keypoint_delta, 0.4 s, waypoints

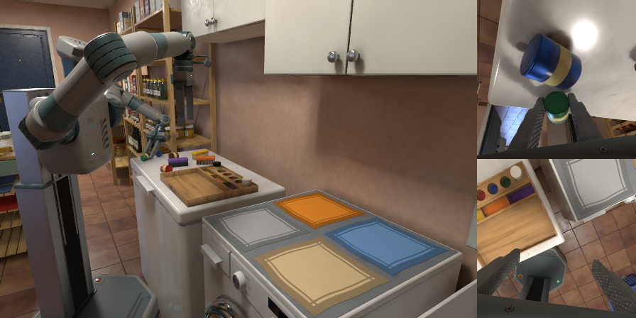R -190 158 1109, 0 100 0, -6 0 -100, 128. L -548 483 1793, -29 74 -60, 90 0 -43, 41. Base. Camera 505, 0 27 96, 100 0 0

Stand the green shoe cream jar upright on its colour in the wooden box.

R500500500500500500500500500 L500475499496501502504501499 B500500500
